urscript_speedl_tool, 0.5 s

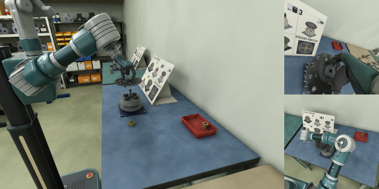R -94 269 845, 0 100 1, 93 1 -37, 35, tips 15 22 124, 24 71 125, 5 72 125, -10 43 56, -22 42 51. Base. Camera 480, -1 41 91, 100 3 0

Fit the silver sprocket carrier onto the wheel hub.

speedl(in_tool([-0.016, 0.024, 0.057, 0.00, 0.00, 0.09]), a=5)
rq_move(202)
set_thumb([0.000, 0.000, 0.000])
set_index([0.000, 0.000, 0.000])
set_middle([0.000, 0.000, 0.000])
set_ring([0.000, 0.000, 0.000])
set_little([0.000, 0.000, 0.000])
set_base([0.000, 0.000, 0.000])
